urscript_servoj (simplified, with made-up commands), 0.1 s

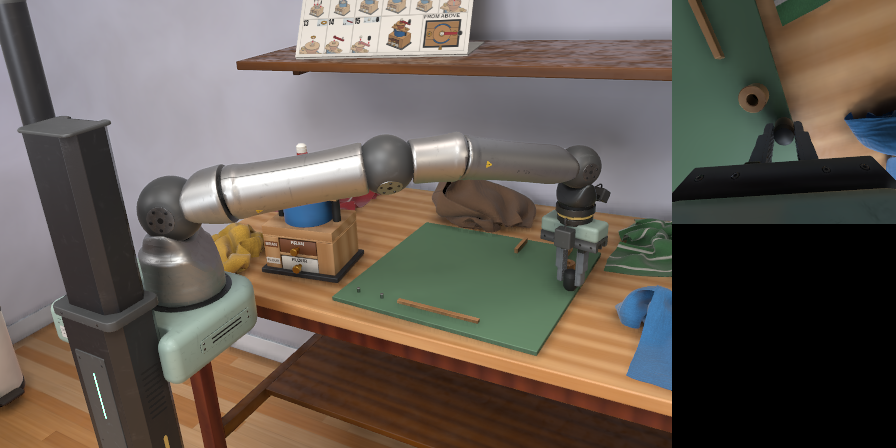R joints 64 77 41 35 -41 76 -27, 479 -583 39, 1 0 -100, -25 -97 0, 26. Torso joints 512. Base. Camera -669 -827 649, 76 52 -39, 53 -84 -8
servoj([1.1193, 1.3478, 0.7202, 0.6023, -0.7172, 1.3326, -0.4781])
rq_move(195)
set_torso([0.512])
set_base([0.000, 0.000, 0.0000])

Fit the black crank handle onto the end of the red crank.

servoj([1.1513, 1.2523, 0.7181, 0.7474, -0.7010, 1.3168, -0.4139])
rq_move(253)
set_base([0.000, 0.000, -0.0001])
